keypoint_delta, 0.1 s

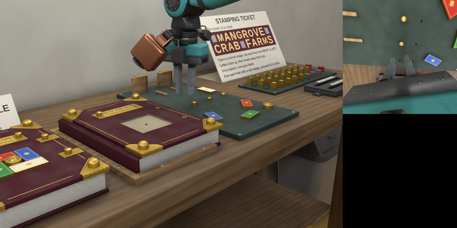R 33 265 967, 0 100 0, 87 0 -49, 24. Base. Camera 315, 0 32 95, 100 1 0

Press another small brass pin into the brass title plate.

R526512522502501501501500500 B500500500
